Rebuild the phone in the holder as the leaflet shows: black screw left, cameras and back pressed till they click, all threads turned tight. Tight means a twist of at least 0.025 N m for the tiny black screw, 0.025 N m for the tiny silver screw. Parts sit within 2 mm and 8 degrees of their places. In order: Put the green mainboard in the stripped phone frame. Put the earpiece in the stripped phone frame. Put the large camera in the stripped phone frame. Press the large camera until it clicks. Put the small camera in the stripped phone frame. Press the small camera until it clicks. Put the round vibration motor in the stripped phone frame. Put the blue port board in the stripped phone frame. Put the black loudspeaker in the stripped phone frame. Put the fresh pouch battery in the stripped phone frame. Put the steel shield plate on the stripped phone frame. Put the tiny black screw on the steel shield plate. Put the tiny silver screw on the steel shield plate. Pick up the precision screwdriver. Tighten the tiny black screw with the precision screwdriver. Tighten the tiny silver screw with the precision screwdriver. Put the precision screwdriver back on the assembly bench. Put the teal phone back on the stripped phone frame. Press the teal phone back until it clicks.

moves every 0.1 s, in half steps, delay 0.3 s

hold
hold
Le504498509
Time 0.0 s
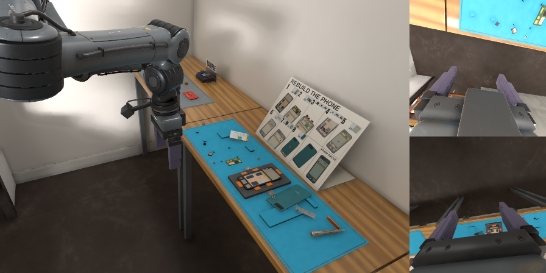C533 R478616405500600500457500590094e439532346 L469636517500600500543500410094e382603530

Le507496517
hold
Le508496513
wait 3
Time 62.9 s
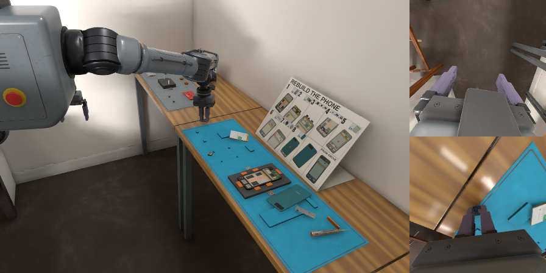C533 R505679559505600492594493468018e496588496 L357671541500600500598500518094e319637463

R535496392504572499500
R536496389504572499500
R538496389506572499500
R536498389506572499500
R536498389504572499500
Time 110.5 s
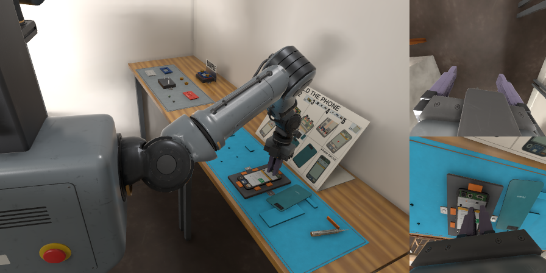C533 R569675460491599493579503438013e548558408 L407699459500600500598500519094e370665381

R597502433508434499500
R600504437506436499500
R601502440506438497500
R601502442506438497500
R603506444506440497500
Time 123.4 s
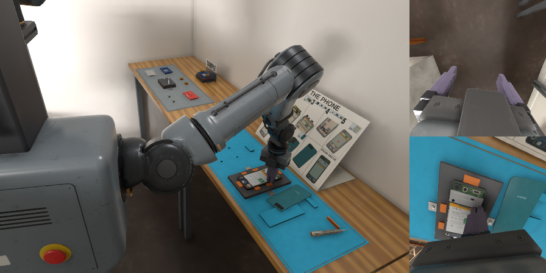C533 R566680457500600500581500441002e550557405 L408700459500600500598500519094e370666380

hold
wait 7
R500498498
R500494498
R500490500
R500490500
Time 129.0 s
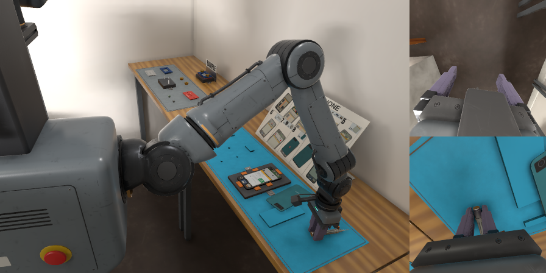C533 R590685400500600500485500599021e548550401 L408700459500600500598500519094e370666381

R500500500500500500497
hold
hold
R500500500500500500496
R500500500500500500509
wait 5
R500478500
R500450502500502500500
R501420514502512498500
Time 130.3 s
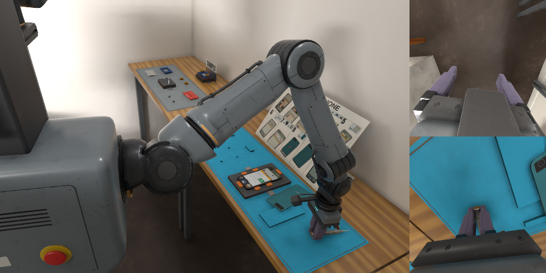C533 R590685400500600500485500599015e548550401 L408700459500600500598500519094e370666381

R501404528505528493500
R504418552510550486500e448438491
R504446575515570483500e458454494
R504466587521578482500e478468480
R504476589525580481500e507478448
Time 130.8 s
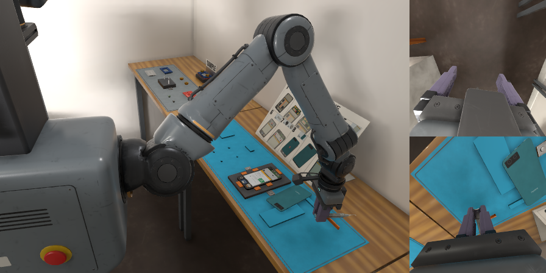C533 R590666405505600503501497600015e539538400 L408700459500600500598500519094e370666381

R506482584529580482500e533494425
R505486582532578486500e548514428
R504488585536576487500e540526462
R504488587539574489500
R502492587543572490500
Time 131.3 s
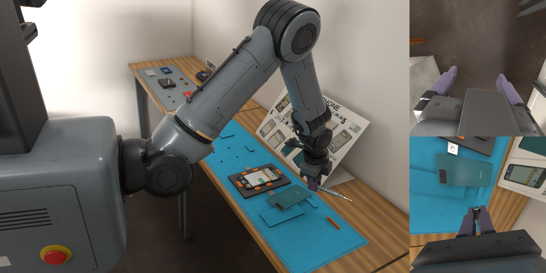C533 R591658428527595514566471570015e537530389 L408700459500600500598500519094e370666381

R504494587547572491500
R504494585550570495500
R504494585554566496500
R504494585556564496500
R502494585558562497500
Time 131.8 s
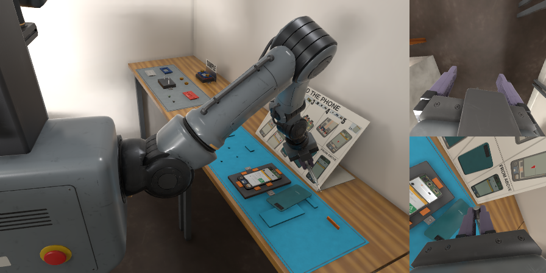C533 R592656452549584524587451496015e546539387 L407700459500600500598500519094e370666381

R502496585563558500500
R501500583565554500500e518576541
R502508575559546501500e509572547
R501520561551536503500e502562544
R500530535531520500500
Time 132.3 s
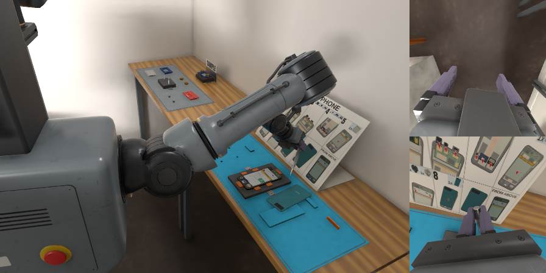C533 R593654476566567533562474426015e554556396 L407700459500600500598500519094e370666381

R498534511510506500500
R489520498499500504500
R482502493496498509500
R478492490490500522500
R475490486483500538500
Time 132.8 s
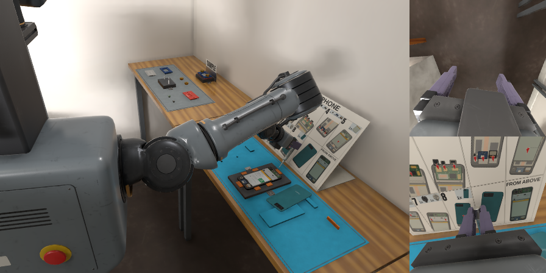C533 R593661486574558535543500410015e554570406 L407700459500600500598500519094e370666381

R471490487476500547500
R469490485475500551500
R466490484475500553500
R466492484473500552500
R468496484475500549500
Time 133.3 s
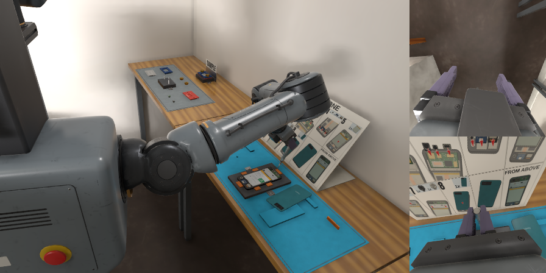C533 R586659483552582525543500410015e557569400 L408700458500600500598500519094e370666380

R471498487478500547500
R478500490483500538500
R482504493487500527500
R489510496492500514500
R496510499
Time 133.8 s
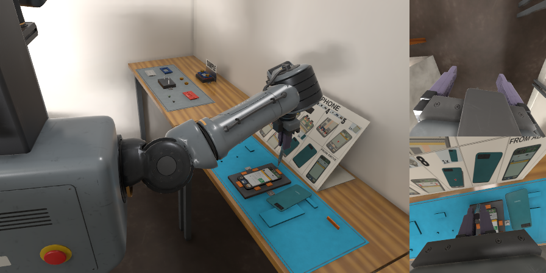C533 R578657479509599505543500410015e553566406 L408700459500600500598500519094e370666380

R500508500
hold
hold
hold
R500504498500500500490
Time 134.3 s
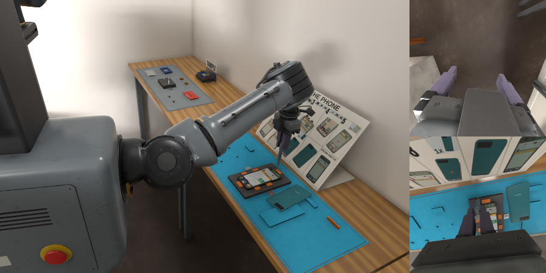C533 R576658479500600500543500410015e550567411 L408700459500600500598500519094e370666381

hold
hold
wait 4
R502482498
R500462498500494500500
R493458497500464500500
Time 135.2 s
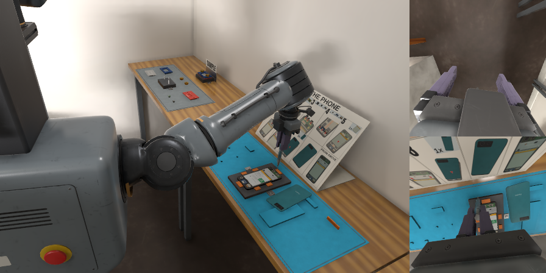C533 R576658479500600499543500410014e550567412 L408700459500600500598500519094e370666381

R487468494500432500500
R480482492500410500500
R477494488500398500500
R477498488500392500500
R478498490500390502500
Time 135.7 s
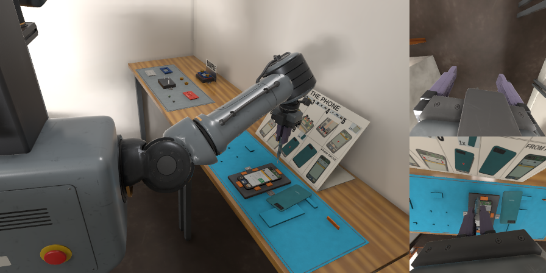C533 R574650478500600500573500431014e549562409 L408700459500600500598500519094e370666381

R478500490500390502500
R478500490500390500500
R478500490500390500500
R478500490500392502500
R480498490500402502500
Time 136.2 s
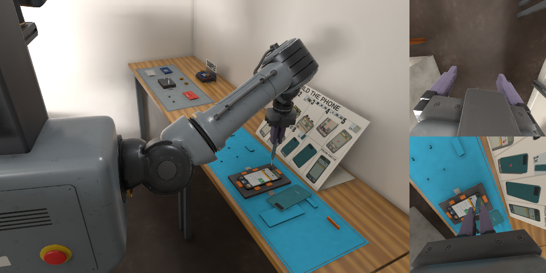C533 R568650474500600500596500529014e547553406 L408700459500600500598500519094e370666381

R482500491500414500500
R487502494500436500500
R491502496500458500500
R496500499500480500500
R500500500
